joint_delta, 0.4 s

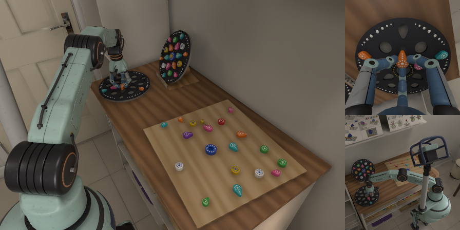R joints -57 62 46 -8 68 -60, 354 575 47, -1 0 -100, -48 88 0, 21, tips 0 -19 145, 16 9 145, -16 9 145. Torso joints 258. Base. Camera 67 -451 721, 37 66 -66, 85 -52 -5

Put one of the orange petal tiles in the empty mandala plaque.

R502512497508496491485t500523487i470482477m529482479 B500500500
